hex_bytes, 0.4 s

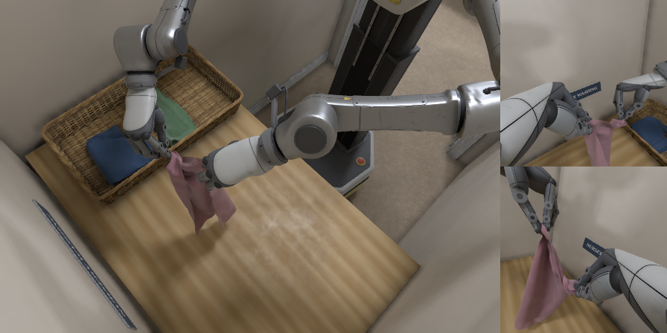R -154 746 417, 28 93 -25, -27 -17 -95, 0, tips 18 46 135, 27 54 136, 6 50 135, -11 52 132. L -42 662 337, -37 89 27, 81 17 56, 0, tips 17 -40 136, 24 -54 135, 6 -52 136, -11 -51 131. Base. Camera 1089, 5 89 46, 100 -6 0

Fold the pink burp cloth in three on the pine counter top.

800800800800800800FFF800800800800800800800800800800800800800800800800800800FFF800800800800800800800800800800800800800800800
